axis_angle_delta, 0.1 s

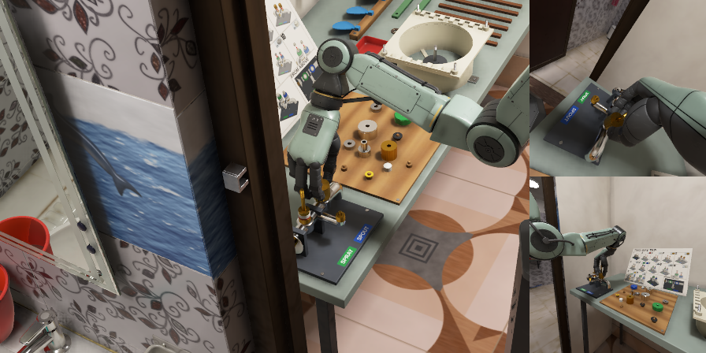R 184 488 103, 0 0 -100, -90 43 0, 28, tips 19 33 148, 31 79 150, 8 80 150, -13 48 79. Camera -1084 283 1347, 71 18 -68, 15 -98 -10

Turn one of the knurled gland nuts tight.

position: 0.1 0.0 0.0; rotation: 0.00 0.00 -1.00 8.0; gripper: 1.0; thumb: 0.6 4.8 -2.3; index: -0.4 -2.6 -1.0; middle: -0.1 -2.3 -1.1; ring: 0.0 0.0 -0.3
